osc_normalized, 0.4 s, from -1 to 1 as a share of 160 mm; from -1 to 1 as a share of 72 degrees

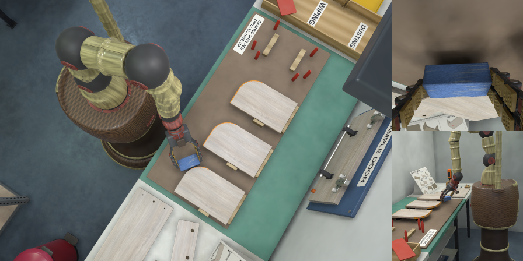R 440 -72 66, 50 -40 -77, 63 78 0, 89. Base. Camera 534 -158 1417, -9 16 -98, 87 49 0

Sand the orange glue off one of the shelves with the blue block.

[0.092, 0.027, 0.005, -0.001, -0.003, -0.077, -0.14, 0.000, 0.000, 0.000]
